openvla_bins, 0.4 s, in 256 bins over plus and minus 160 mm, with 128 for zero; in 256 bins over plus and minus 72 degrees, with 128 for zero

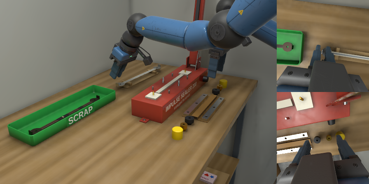R 284 -78 1045, -6 90 44, 53 -34 78, 75. L -85 -69 1070, -38 68 63, 62 -32 72, 16. Camera 428, -1 -92 -40

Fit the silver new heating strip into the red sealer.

128 128 128 128 128 128 203 127 146 137 128 128 128 43
